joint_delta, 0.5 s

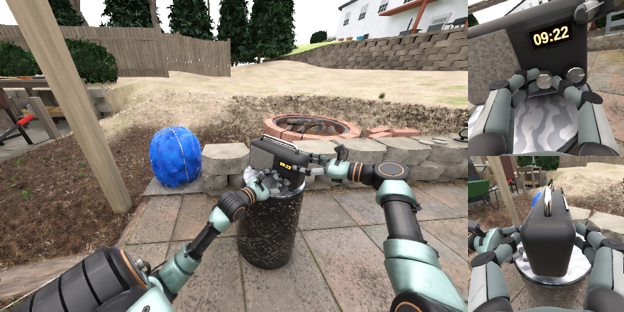R joints 67 -20 42 63 -76 24, 672 189 597, 7 98 -21, 100 -7 0, 83, tips 0 -48 146, 12 52 147, -12 52 146. L joints 5 20 123 18 -36 79, 626 259 523, 99 -17 0, -16 -95 -28, 17, tips 0 17 145, 12 -18 146, -12 -17 146. Torso joints 108. Head 40 28. Camera 123 60 897, 67 57 -47, 64 -77 0

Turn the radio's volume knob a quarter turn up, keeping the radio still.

R502501496503498497485t500506500i500493501m500493501 L500497498498504199485t500477489i500519492m500517493
